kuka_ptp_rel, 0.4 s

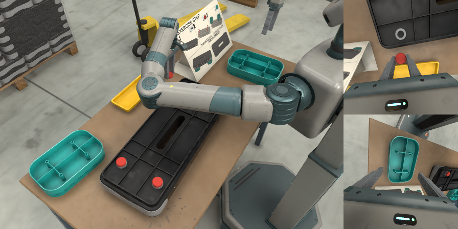R joints 84 64 -70 109 -70 95 -151, 514 -318 222, -11 33 -94, -32 88 35, 128. L joints 82 41 -75 97 84 -100 72, 637 249 152, 1 0 -100, -31 95 0, 38. Torso joints 676. Base. Camera -200 902 1064, 51 -41 -75, -63 -78 -1

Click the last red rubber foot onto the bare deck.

R: PTP_REL {A1 0.08, A2 -0.08, A3 0.01, A4 -0.12, A5 0.05, A6 0.10, A7 0.00}
L: PTP_REL {A1 0.01, A2 2.05, A3 -0.20, A4 5.78, A5 1.25, A6 0.06, A7 3.89}
L: GRIP(28.2)
SET_torso({t1 -0.9})
